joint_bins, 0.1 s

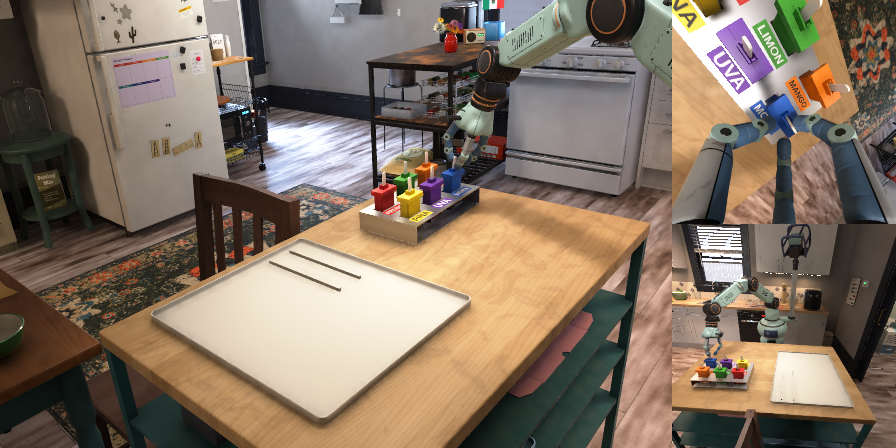R joints 24 49 63 16 44 25, 675 -264 133, 37 0 -93, 48 -86 19, 23, tips 0 -19 147, 18 10 147, -17 10 147. Torso joints 306. Base. Camera -31 920 574, 63 -66 -40, -74 -67 -6

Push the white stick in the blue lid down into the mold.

127 130 123 127 130 130 40 128 128 128 128 128 128 128 128 128 128 128 128 128
